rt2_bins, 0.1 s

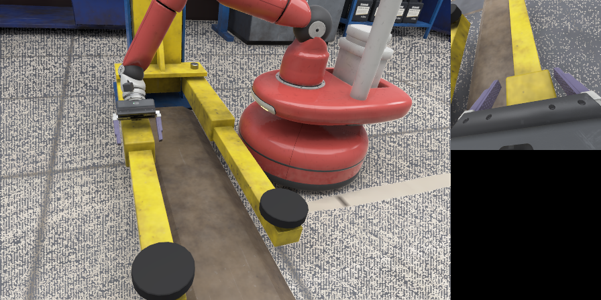R 600 40 165, 0 77 -64, 100 0 0, 110. Camera 671 885 686, -32 -77 -55, -94 32 9

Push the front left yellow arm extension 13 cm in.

0 129 145 130 128 128 128 0
